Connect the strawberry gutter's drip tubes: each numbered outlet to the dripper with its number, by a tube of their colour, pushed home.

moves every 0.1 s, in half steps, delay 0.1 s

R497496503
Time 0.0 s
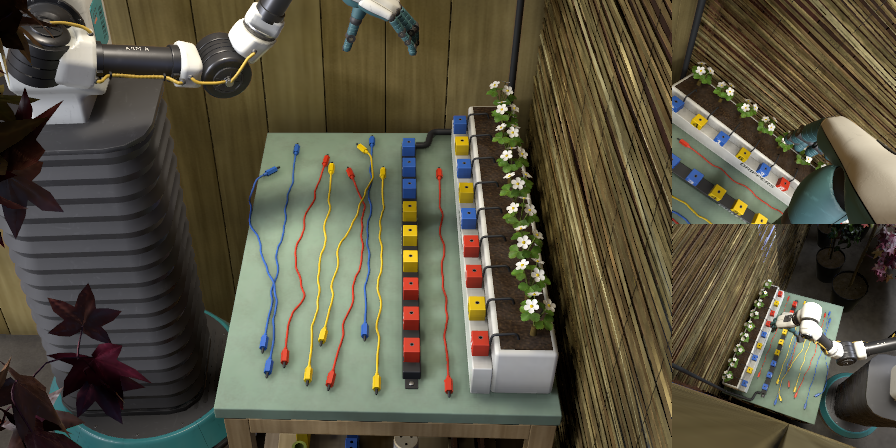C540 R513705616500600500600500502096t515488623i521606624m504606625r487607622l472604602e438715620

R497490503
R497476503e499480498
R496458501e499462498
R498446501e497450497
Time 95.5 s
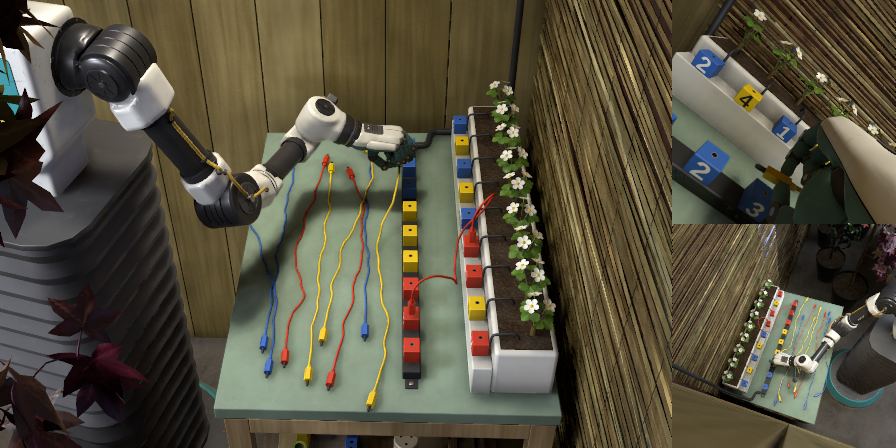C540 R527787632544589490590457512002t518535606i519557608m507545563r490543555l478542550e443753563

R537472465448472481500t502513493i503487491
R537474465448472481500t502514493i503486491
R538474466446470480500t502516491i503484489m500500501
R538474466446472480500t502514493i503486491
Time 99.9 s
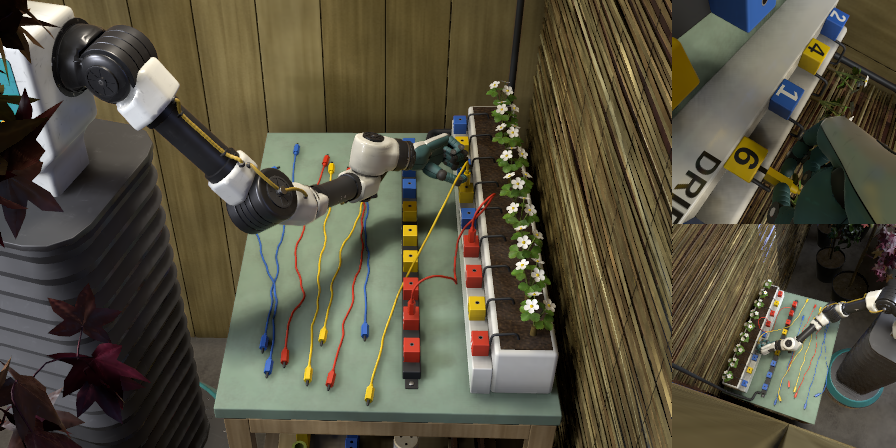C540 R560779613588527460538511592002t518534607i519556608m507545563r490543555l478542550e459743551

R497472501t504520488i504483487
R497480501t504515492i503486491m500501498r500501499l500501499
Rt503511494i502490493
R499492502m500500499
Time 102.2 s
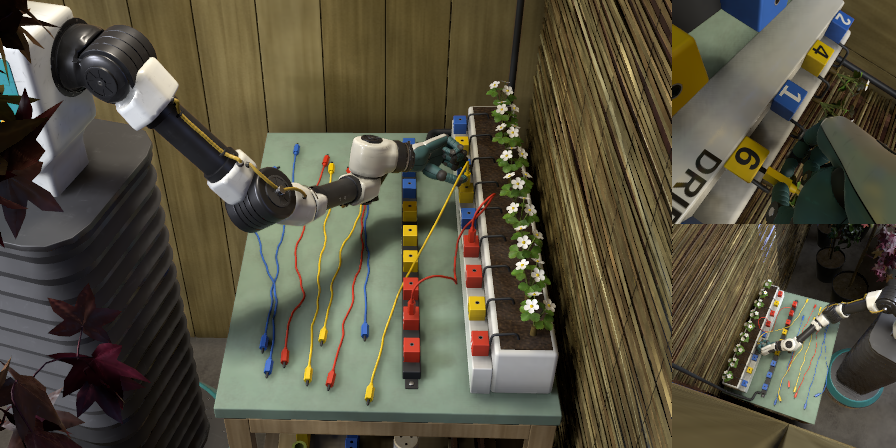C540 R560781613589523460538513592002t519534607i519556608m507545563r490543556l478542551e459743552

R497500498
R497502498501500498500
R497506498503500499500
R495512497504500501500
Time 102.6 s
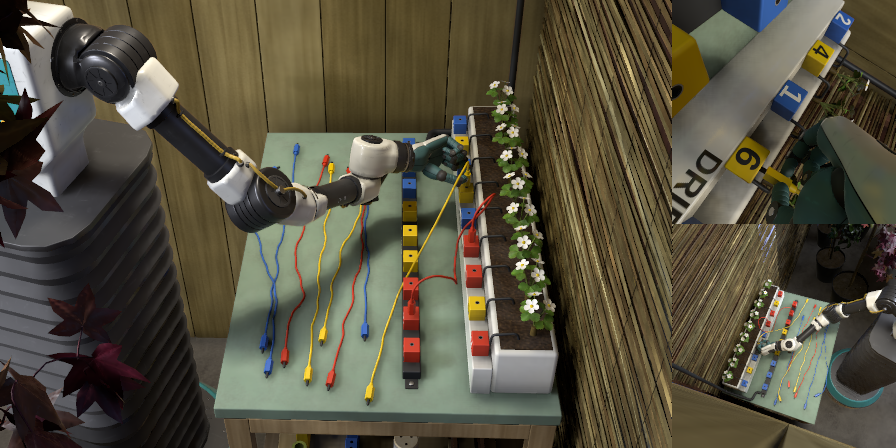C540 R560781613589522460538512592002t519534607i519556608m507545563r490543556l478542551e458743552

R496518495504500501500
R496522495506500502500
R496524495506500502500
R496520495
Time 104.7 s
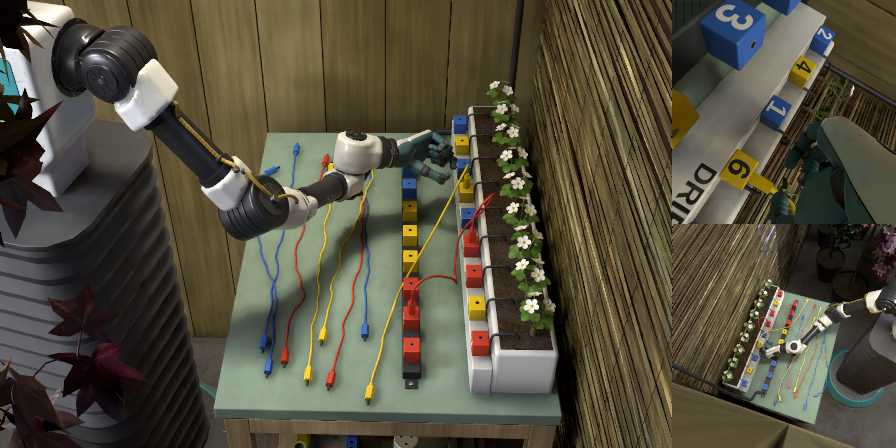C540 R548778616587526459539513591014t517527607i517567608m506543571r490541562l478540556e454747549

R396496499467506531500m500500503r500500502l500500502
R399502488466504535500r500500502
R420504486471502531500r500500502l500500501
R446502490480500522500r500500502l501500501
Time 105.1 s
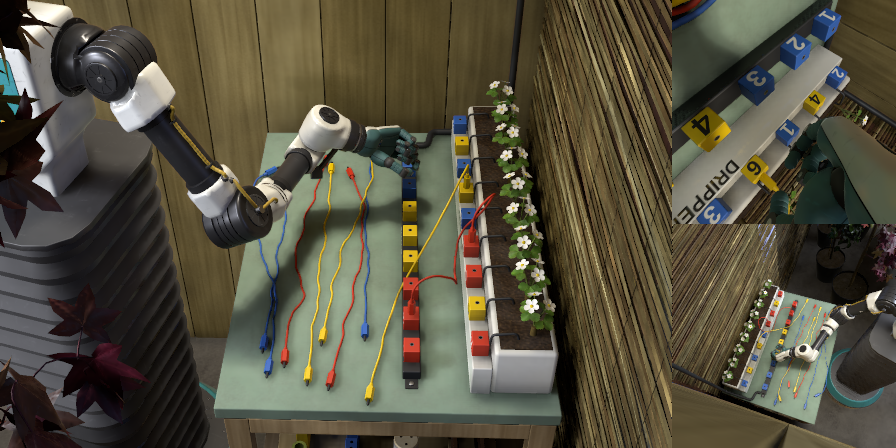C540 R528779615580534450536539585013t517527607i517567608m506543574r490541564l478540558e447751549

R473500493
R489498498
Rl500499501
R499498502500502500500
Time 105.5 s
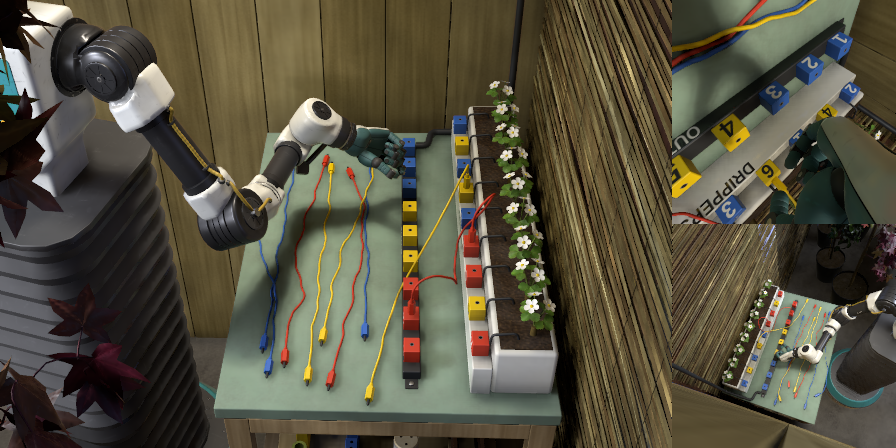C540 R525779614578536449533545583013t517527607i517567608m506543574r490541565l479539559e446751549

hold
hold
B497499500
B486496500
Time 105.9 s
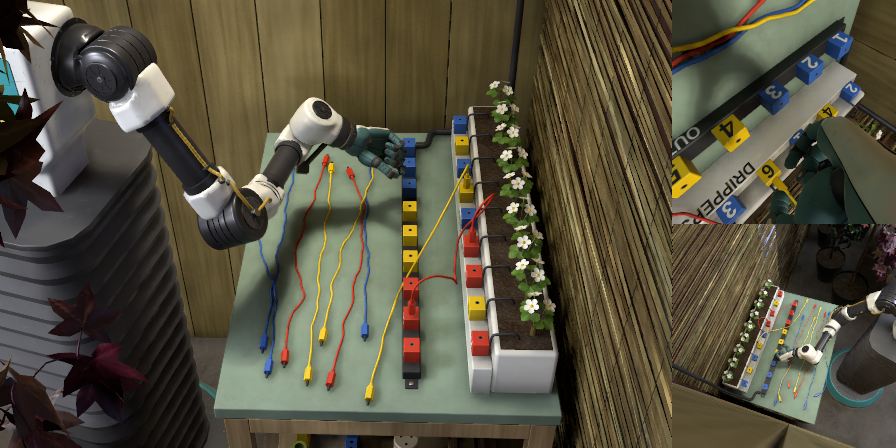C540 R525780614578536448534545583013t517527607i517567608m506543574r490541565l479539560e446751549

B472493500
B462490500
B459489500
B463490500
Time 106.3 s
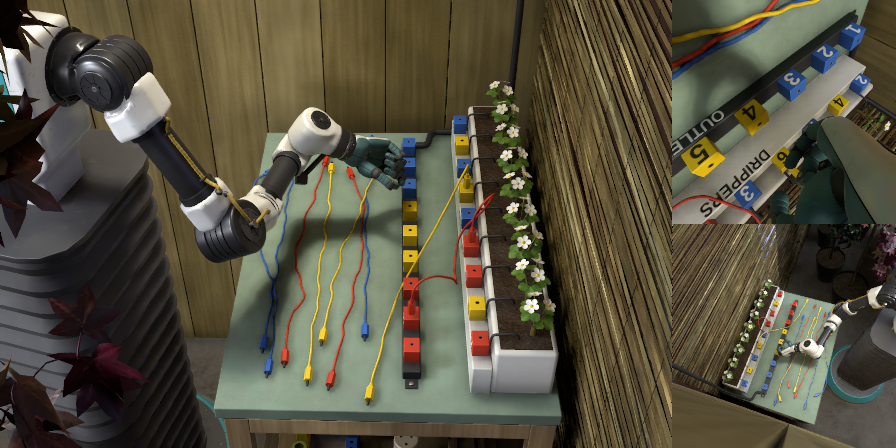C540 R524779599578536449534545583013t517527607i517567608m506543574r490541565l479539560e445751534

B474493500
R498498513
hold
hold
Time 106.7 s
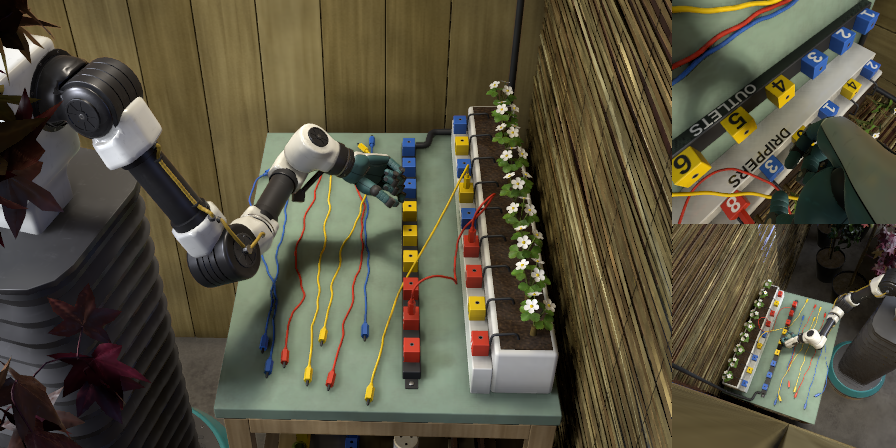C540 R524779592578536449534545583013t517527607i517567608m506543574r490541565l479539560e444752530

hold
hold
hold
hold
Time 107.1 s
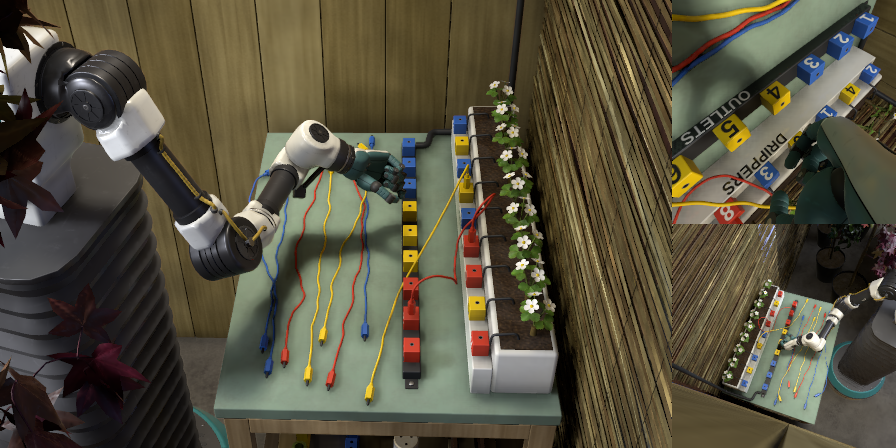C540 R524780593578536448534545583013t517527607i517567608m506543574r490541565l479539560e445751529

hold
hold
R491498503492498504500
R481498499483494510500
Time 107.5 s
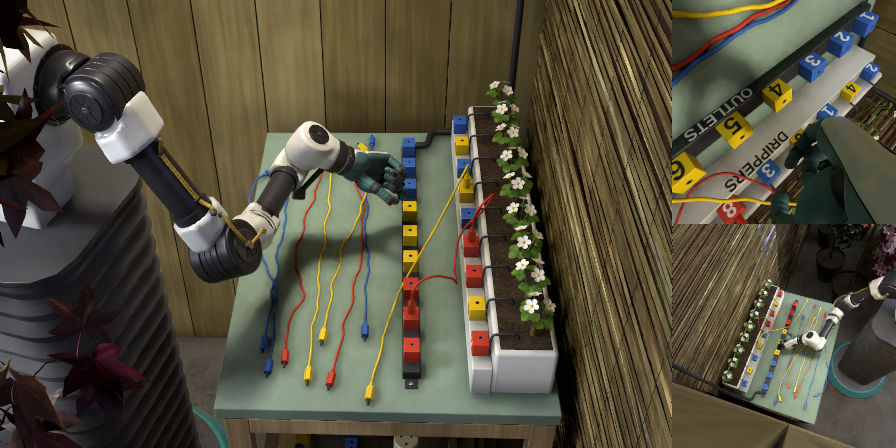C540 R524780593578536448533546582013t517527607i517567608m506543574r490541565l479539560e445751529

R468496493472488520500
R459494486463484528500
R452492479457478534500
R450490470456476535500
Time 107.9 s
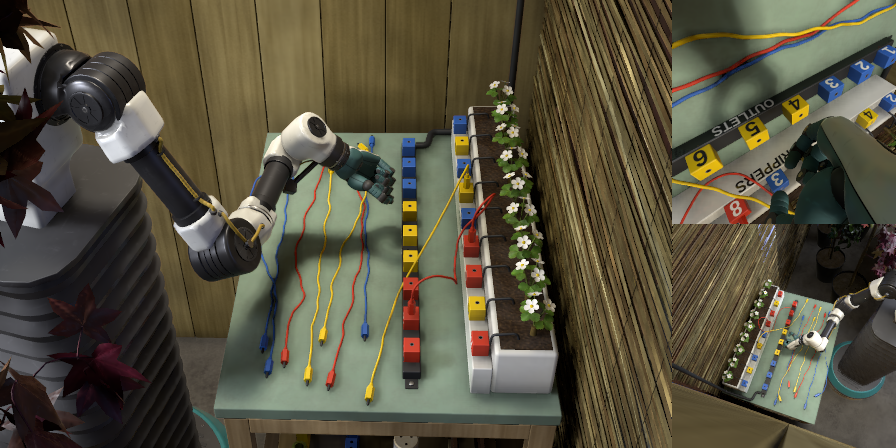C540 R516779591577537448515568571013t517527607i517567608m506543574r490541565l479539560e445751530

R447490456458474539500
R445490443460474540500
R439494426462476542500
R434504413462478544500
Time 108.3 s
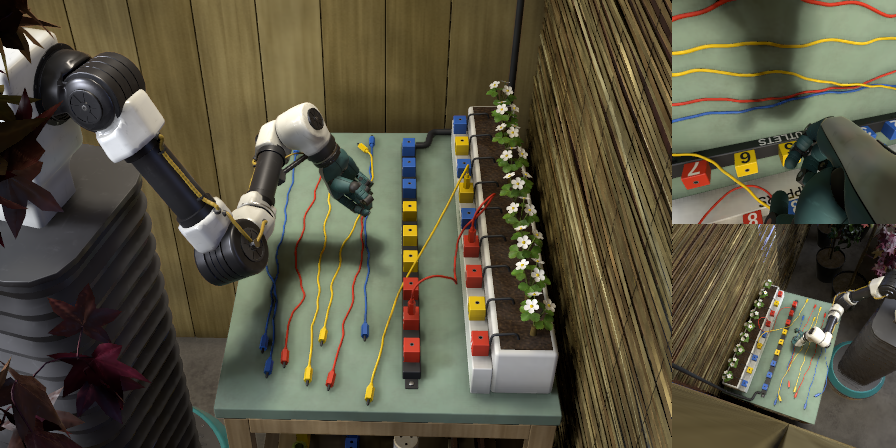C540 R505778580576544451483585549013t517527607i517567608m506543574r490541565l479539560e450747521

R434516406465480547500
R436526402464480548500
R443536403466484549500
R450542403465486551500
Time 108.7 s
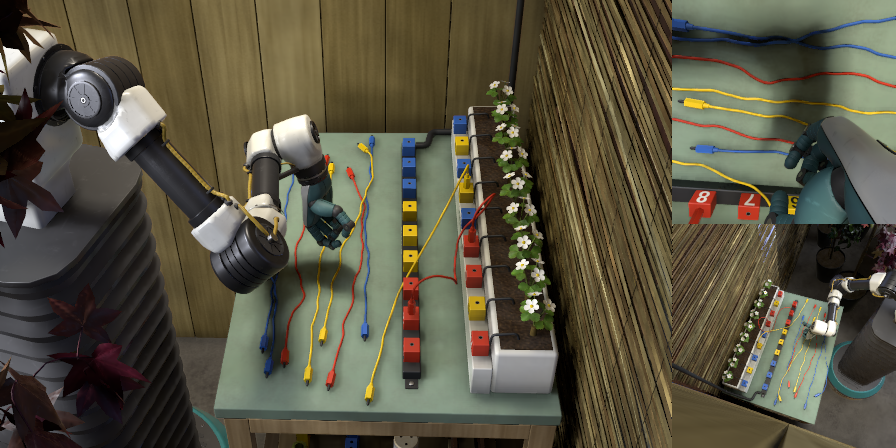C540 R493784561567555450450583524013t517527607i517567608m506543574r490541565l479539560e461730505

R459542401466488552500
R466540398470488554500
R473536394474492555500
R482532393476494556500
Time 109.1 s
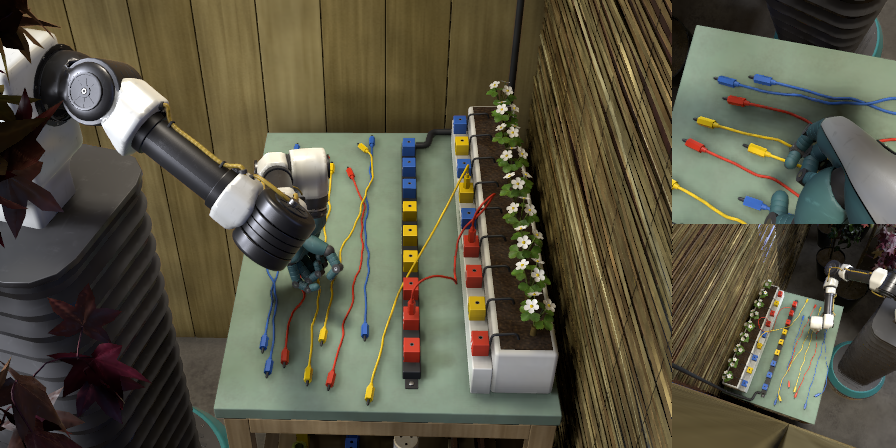C540 R485793540551565443422562501013t517527607i517567608m506543574r490541565l479539560e473710501

R494526389482496558500
R506522392490498561500
R530514400504500558500
R552512410514500553500
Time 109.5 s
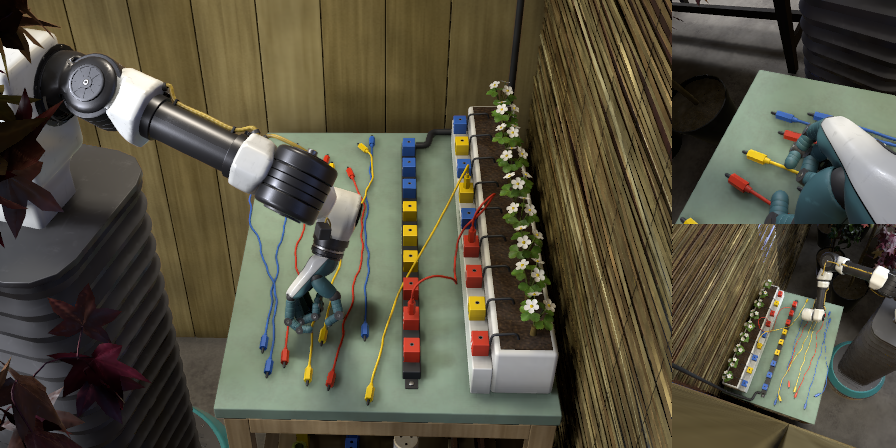C540 R485798518523576439403526495013t517527607i517567608m506543574r490541565l479539560e480695506

R582504427524496543500
R591502446527494535500
R580496465523494523500
R554494481515496513500
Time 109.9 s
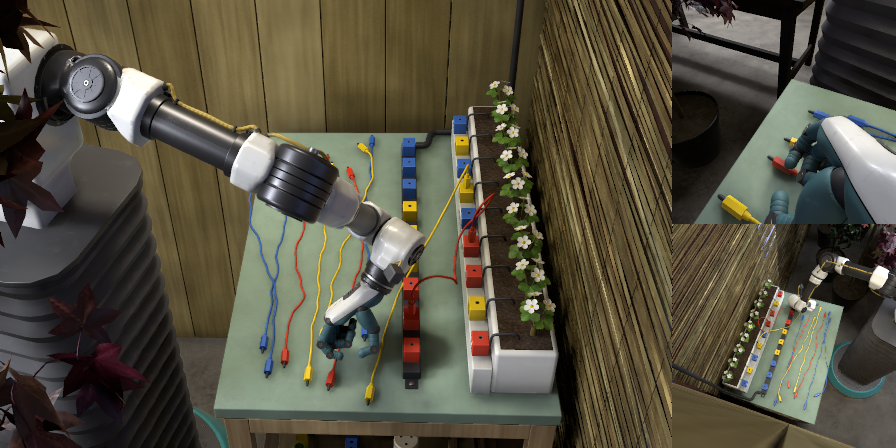C540 R501800507504588453400502495013t517527607i517567608m506543574r490541565l479539560e478701505

R527492492
hold
R499494502
R498494503
